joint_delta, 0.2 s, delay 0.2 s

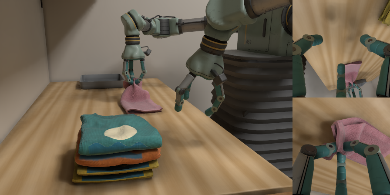R joints 84 33 -81 92 124 -115 1, 534 -161 82, -1 4 -100, -10 99 4, 6, tips 0 -11 143, 10 5 143, -10 6 143. L joints 116 64 -125 124 -105 65 69, 440 266 98, 20 -27 -94, 86 51 4, 79, tips 0 48 147, 41 -24 147, -41 -24 147. Torso joints 262. Base. Camera 684 927 289, -18 -95 -24, -98 18 0

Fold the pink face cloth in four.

R546452447498519462565504t500518489i477488483m524487482 L505522500517496501498501t500500500i500500500m500500500 B500500500
